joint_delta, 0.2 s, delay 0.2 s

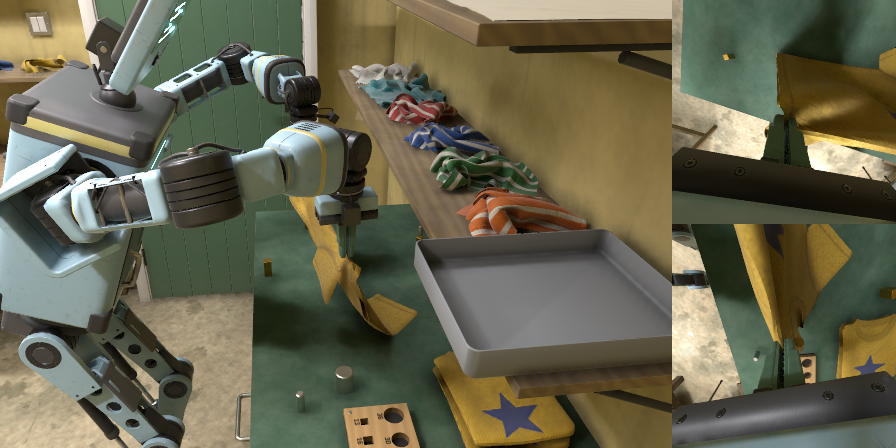R joints 138 39 -114 93 -70 82 -49, 528 -228 1061, 1 0 -100, 99 14 1, 4. L joints 135 41 -106 106 -73 86 71, 469 189 1060, -1 1 -100, 15 -99 -1, 4. Torso joints 450. Base. Camera 411 -1126 1600, 9 88 -47, 99 -11 0

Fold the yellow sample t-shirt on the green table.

R551514527522533560526502 L544503536496548558489496 B500500500
